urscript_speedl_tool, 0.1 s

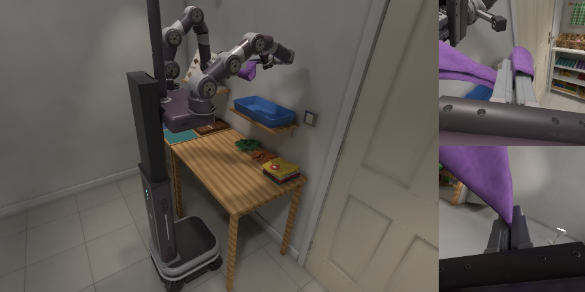R 204 281 1506, -75 20 63, -48 -82 -31, 7. L 137 329 1386, 92 6 -39, -39 29 -87, 7. Base. Camera 951, 1 50 86, 100 -2 0

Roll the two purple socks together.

speedl(in_tool([-0.013, 0.083, -0.035, 0.06, 0.02, -0.71]), a=5) # right
rq_move(240) # right
speedl(in_tool([0.000, 0.000, 0.000, 0.00, 0.00, 0.00]), a=5) # left
rq_move(235) # left
set_base([0.000, 0.000, 0.00])
